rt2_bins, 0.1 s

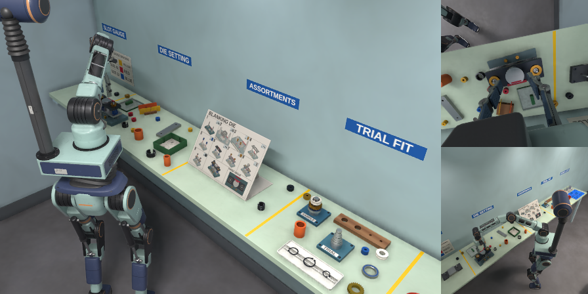R 659 185 170, 0 1 -100, 58 81 1, 67. Base. Camera -1301 -701 1089, 84 10 -53, 11 -99 0

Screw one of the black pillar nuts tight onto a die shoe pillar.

0 128 128 128 128 128 128 132 126 125 128
